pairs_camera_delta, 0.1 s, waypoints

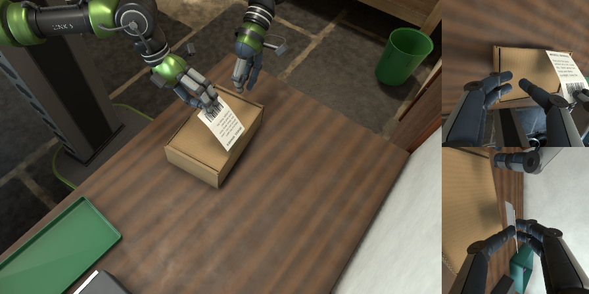R -27 -93 715, 73 65 19, 43 -23 -87, 0, tips 0 -7 144, 12 7 146, -12 6 146. L 55 -153 785, -11 75 65, -51 52 -68, 10, tips 0 14 145, 12 -13 147, -12 -12 146. Base. Camera 745, 1 -52 -86

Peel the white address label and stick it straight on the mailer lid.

R: position x=+15 y=-15 z=+7 rotation rx=+0.5 ry=-0.3 rz=-0.4 grip=+1 thumb thumb_x=+0 thumb_y=+5 thumb_z=-2 index index_x=+0 index_y=-6 index_z=-3 middle middle_x=+0 middle_y=-7 middle_z=-3 | L: position x=-1 y=+0 z=+0 grip=+1 thumb thumb_x=+0 thumb_y=+0 thumb_z=+0 index index_x=+0 index_y=+0 index_z=+0 middle middle_x=+0 middle_y=+0 middle_z=+0 | base forward=+0 left=+0 turn_left=+0.0
